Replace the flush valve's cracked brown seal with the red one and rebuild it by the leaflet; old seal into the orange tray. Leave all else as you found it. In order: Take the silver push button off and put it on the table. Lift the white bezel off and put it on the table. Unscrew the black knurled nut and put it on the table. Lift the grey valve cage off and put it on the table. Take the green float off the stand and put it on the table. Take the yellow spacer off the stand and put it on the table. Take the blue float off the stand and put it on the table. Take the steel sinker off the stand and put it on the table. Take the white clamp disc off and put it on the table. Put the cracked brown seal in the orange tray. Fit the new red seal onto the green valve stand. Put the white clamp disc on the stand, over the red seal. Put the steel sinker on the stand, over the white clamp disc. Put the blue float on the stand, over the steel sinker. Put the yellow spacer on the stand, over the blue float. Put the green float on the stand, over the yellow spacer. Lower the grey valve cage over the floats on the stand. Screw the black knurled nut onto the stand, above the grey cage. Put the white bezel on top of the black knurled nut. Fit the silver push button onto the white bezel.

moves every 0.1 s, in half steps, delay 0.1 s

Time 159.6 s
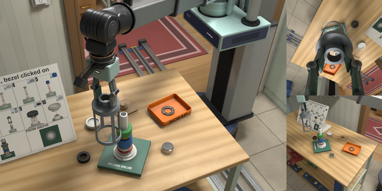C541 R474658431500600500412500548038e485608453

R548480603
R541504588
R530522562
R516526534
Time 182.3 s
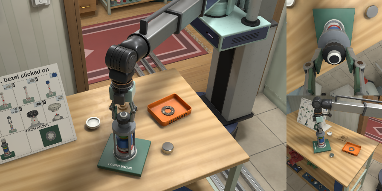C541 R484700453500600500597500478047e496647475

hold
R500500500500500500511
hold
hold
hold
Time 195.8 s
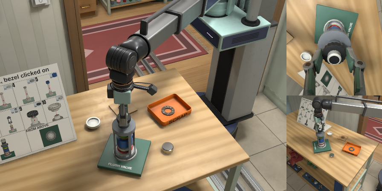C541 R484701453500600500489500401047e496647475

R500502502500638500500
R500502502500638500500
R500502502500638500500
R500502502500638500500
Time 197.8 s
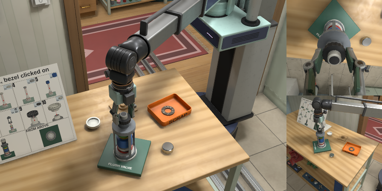C541 R484701453500600500589500546047e496648474

R500502500500614500500
R500502500500570500500
hold
hold
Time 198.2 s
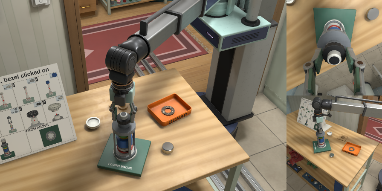C541 R484701453500600500599500484047e495648474

hold
hold
R500500500500500500511
hold
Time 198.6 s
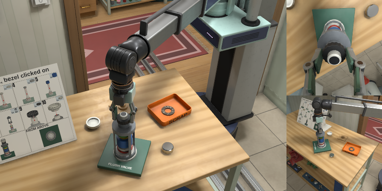C541 R484701453500600500597500477047e495648474

hold
hold
R500500500500492500500
R500500500500456500500
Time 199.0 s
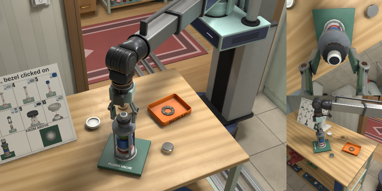C541 R484701453500600500597500477058e495648474

R500500500500416500500
R500500500500386500500
R500500500500374500500
R500500500500370500500
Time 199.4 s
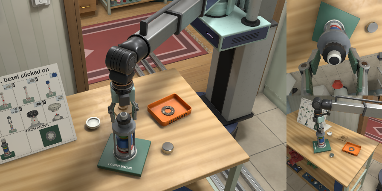C541 R484701453500600500597500526058e496648474

R500500500500368500500
R500500500500368500500
R500500500500368500500
R500500500500370500500
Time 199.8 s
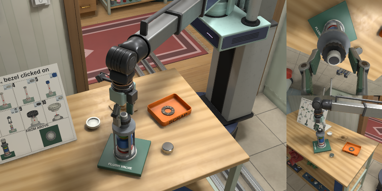C541 R484701453500600500550500587058e496648474

R500500500500370500500
R500500500500370500500
R500500500500368500500
R500500500500368500500
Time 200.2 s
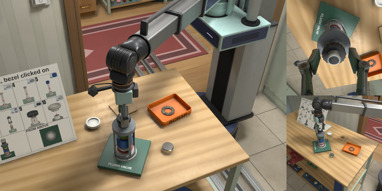C541 R484701453500600500484500599058e496648475

R500500500500368500500
R500500500500370500500
R500500500500376500500
R500500500500412500500
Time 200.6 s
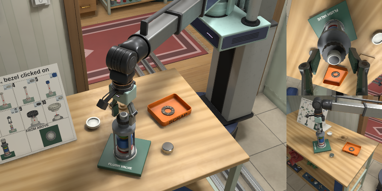C541 R484701453500600500414500550058e496648475

hold
hold
hold
hold
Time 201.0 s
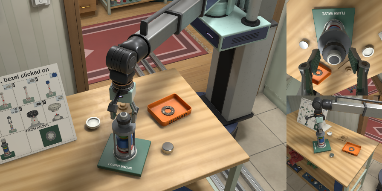C541 R484701453500600500403500523058e496648475

R500500500500500500477
hold
hold
hold
R500500500500506500500
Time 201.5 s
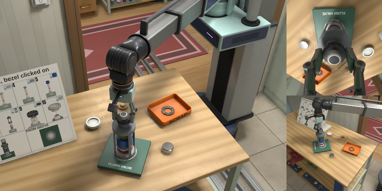C541 R484701453500600500403500523047e496648475

R500502500500540500500
R500502500500580500500
R500502500500610500500
R500502500500620500500
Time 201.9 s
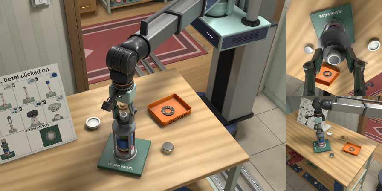C541 R484701453500600500413500550047e496648475

R500502500500622500500
R500502500500622500500
R500502500500624500500
R500502500500624500500
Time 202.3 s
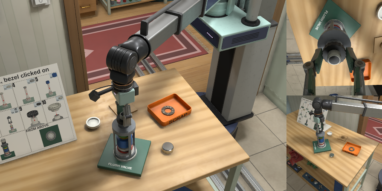C541 R484701453500600500469500595047e496648475

R498502500500624500500
R498502502500624500500
R498502502500624500500
R500502502500620500500
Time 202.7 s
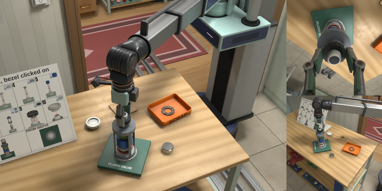C541 R484701453500600500541500591047e496648474

R500502502500606500500
R500502502500586500500
R500502502500564500500
R500502502500546500500
